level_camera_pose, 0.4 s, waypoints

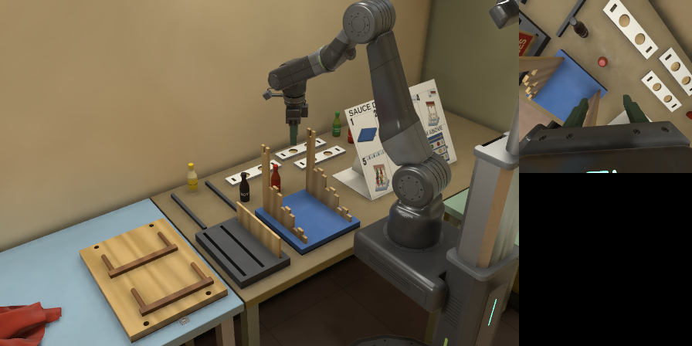R 92 803 1523, 0 100 -1, 12 0 99, 64. Base. Camera 1844, -1 53 85, 100 3 0
R523701631500600499512500599064 B500500500

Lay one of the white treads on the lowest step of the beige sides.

R533716662500600500471500596069
